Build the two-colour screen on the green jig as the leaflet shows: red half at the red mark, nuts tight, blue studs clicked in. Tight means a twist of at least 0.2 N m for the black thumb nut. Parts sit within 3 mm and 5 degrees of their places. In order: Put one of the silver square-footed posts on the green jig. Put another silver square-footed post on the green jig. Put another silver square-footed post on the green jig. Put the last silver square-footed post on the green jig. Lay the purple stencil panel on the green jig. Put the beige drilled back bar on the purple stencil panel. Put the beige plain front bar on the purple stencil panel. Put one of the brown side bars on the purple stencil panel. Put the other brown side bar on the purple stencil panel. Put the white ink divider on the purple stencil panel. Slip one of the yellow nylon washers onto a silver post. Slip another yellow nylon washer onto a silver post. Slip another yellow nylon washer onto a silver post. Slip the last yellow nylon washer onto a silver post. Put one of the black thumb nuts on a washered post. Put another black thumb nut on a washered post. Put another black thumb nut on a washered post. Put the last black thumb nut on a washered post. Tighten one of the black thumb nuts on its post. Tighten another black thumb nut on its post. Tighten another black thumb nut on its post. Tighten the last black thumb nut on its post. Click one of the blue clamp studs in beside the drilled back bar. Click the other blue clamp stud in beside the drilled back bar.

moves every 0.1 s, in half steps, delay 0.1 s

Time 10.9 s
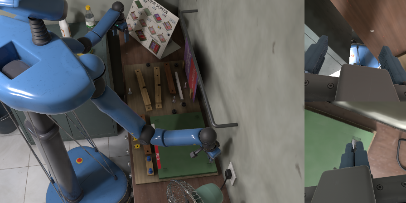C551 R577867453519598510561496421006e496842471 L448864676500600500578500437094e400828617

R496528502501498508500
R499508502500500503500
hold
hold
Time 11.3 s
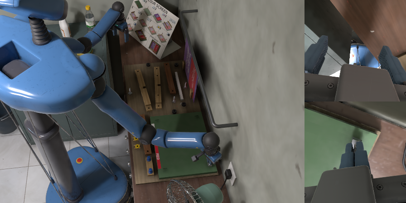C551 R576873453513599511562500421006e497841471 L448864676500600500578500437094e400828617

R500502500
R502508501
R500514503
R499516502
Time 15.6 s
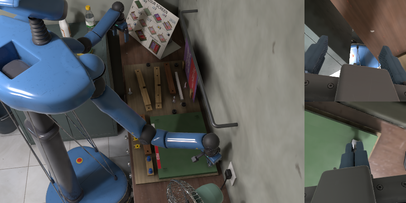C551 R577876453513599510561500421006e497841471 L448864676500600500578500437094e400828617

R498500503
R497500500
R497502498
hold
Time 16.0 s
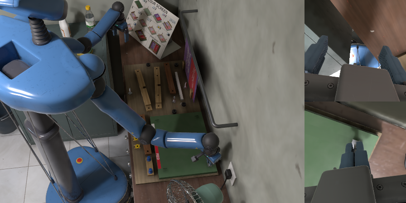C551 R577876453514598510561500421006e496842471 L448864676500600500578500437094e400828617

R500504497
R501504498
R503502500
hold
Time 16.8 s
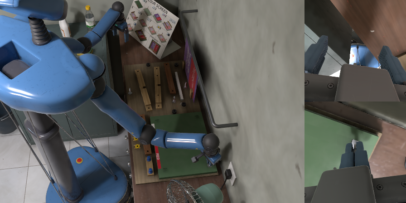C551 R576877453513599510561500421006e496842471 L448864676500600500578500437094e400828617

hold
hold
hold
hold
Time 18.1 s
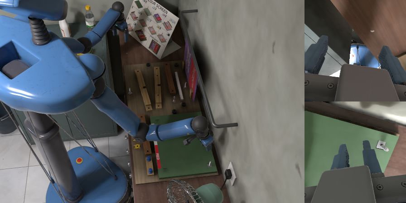C551 R571865472527596509554493416028e490849479 L448864676500600500578500437094e400828617

R473506606505510496500
R473506606507510497500
R473504606506508499500
R475504607504508501500
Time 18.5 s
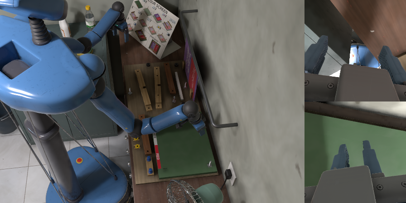C551 R565866496531594510547494412028e481855490 L448864676500600500578500437094e400828617

R477504609504506501500
R478504607505506503500
R479504608505506503500
R479504608503506502500
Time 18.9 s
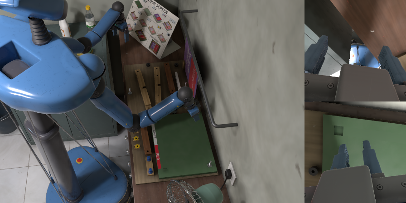C551 R560867520530595511542497409028e478857499 L448864676500600500578500437094e400828617

R481506607502504501500
R482506608503504500500
R484504609
R485504610503502500500
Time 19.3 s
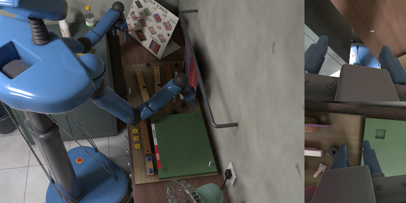C551 R557869544530595511538498408028e477856508 L448864676500600500578500437094e400828617

R487504608503502500500
R489504608504502498500
R491506609504502498500
R492506607501502498500
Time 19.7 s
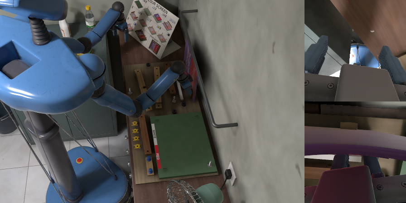C551 R554870568531594512537499407028e478852519 L448864676500600500578500437094e400828617

R493504596501502498500
R497504574
R499502546
R499500519
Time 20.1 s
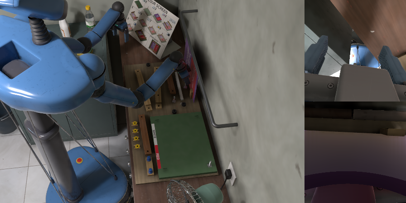C551 R553871587532594511535499406028e479846530 L448864677500600500578500437094e400828617

hold
hold
hold
R500516500500504500500
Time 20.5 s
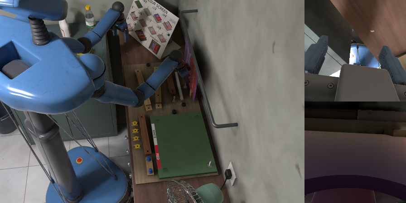C551 R553871588532594512535500406028e480846531 L448864676500600500578500437094e400828617

R499532502500508500500
R499540502
R500534500
R498520499
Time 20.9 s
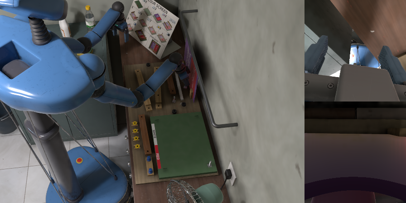C551 R553878589533594510532499405028e479847530 L448864677500600500578500437094e400828617

R498506499
hold
R500498500502500501472
hold
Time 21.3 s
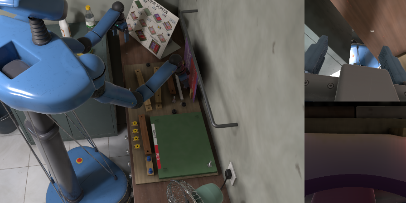C551 R553880589533594511532500405028e478847530 L448864676500600500578500437094e400828617

hold
hold
hold
hold
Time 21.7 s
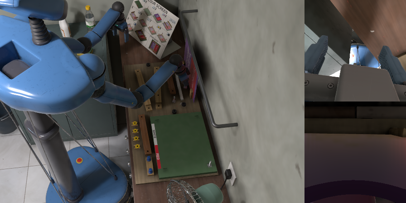C551 R553880589532594511532500405006e478847530 L448864676500600500578500437094e400828617

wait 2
R498472496
R495448487
R485452455500494500500
R475470421500490500500
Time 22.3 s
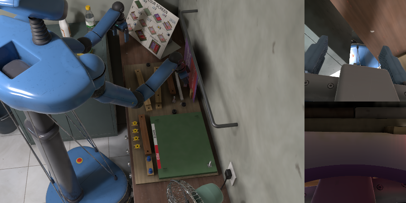C551 R552873586532594512533501406006e479847530 L448864677500600500578500437094e400828617

R475482401499488502500
R482488394499486502500
R495492393499484502500
R507494394497482500500
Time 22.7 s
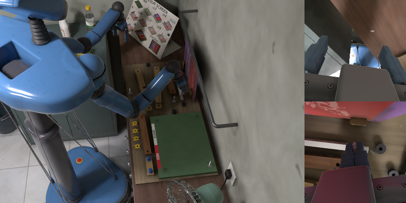C551 R548869565531594515542501409006e474854519 L448864676501600500578500437094e400828617

R520492396498482499500
R532492400500484500500
R547490406500484500500
R559492417498486499500
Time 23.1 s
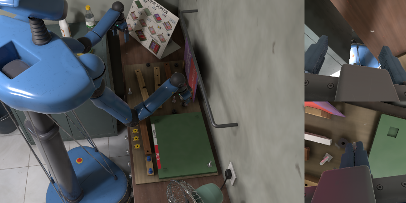C551 R553867543528594519554501416006e474857508 L448864677501600500578500437094e400828617

R565502433498488499500
R559514451500490500500
R536528474500494500500
R514536490
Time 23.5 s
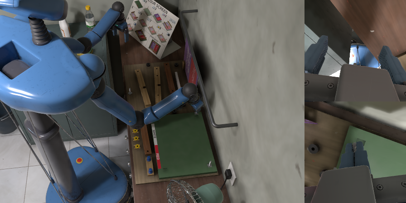C551 R566869529526594521561501421006e482854502 L448864676500600500578500437094e400828617

R501526498
hold
hold
hold
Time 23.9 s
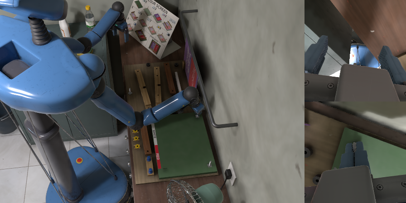C551 R566873529527594521561500421006e481855501 L448864676500600500578500437094e400828617

R499504502
R499508502
R497512500
R498514499
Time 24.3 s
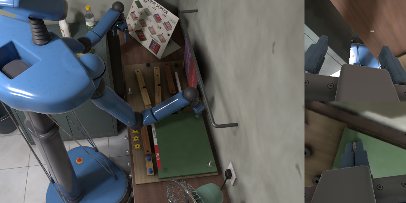C551 R566875529527594521561500421006e481855501 L448864676500600500578500437094e400828617

R498510499
hold
R500500500
hold
R500500500500500500522
hold
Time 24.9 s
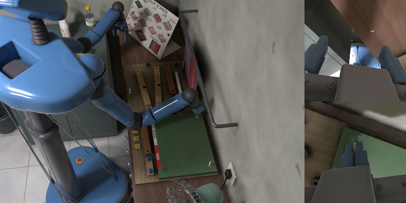C551 R566876529527594521561500421006e480855501 L448864676500600500578500437094e400828617

hold
hold
hold
hold
R500496500
